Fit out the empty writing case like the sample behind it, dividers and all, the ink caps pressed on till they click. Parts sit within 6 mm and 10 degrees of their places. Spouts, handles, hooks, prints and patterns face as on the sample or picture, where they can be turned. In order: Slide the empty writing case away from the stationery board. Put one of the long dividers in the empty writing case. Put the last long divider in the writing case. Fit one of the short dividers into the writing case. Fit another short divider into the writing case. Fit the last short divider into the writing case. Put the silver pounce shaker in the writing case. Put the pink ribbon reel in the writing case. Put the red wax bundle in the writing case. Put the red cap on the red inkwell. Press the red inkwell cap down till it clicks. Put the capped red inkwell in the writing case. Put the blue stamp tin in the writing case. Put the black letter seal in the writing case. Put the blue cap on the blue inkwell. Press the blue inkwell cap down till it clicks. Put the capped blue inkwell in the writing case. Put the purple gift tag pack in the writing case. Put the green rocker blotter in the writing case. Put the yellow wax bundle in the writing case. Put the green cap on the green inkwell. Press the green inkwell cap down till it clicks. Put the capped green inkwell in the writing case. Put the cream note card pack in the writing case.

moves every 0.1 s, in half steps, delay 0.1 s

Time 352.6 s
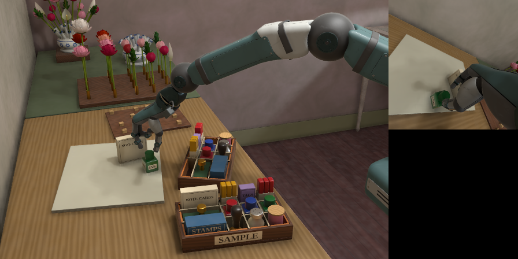C526 R467638513499600499409500542020t515523625i515571626m506543574e571555472

R506510501487520506500
R504514501487520506500
R502518500491514505500
R502518500495506503500
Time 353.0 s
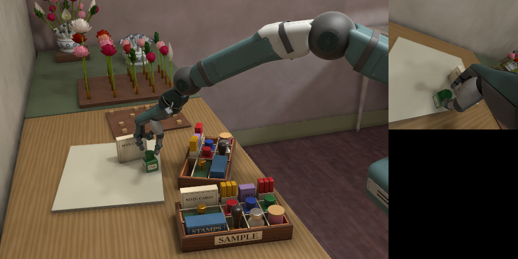C526 R468641513494599491416500554020t515522625i515571626m506543574e571555472

R502514500
R502508500500500500500
hold
R500500500t500507500i500494500
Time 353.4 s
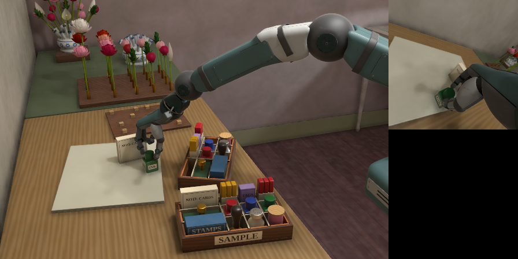C526 R468643513493599490416500555020t515522625i515571626m506543574e571556473

hold
Ri500494500
Ri500494500
Rt500500499i501494500
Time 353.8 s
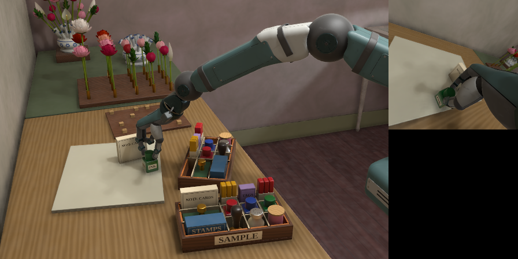C526 R468643513493599490416500555012t515528625i515566626m506543574e571556473

Rt500504499i500496499
Rt501509498i501493498m500500498
Rt501514497i501491497m500500497
Rt501513497m500500497
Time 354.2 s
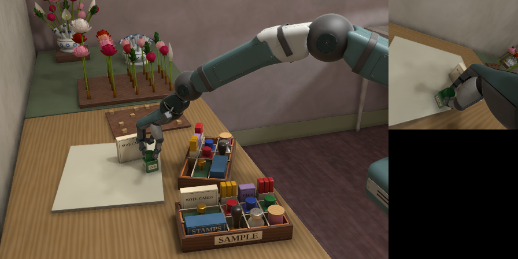C526 R468643513493599490416500555011t515528625i515564626m506543573e571556473

Rt501513497i502489497m500500497
Rm500500497
Rt501512497m500500497
hold
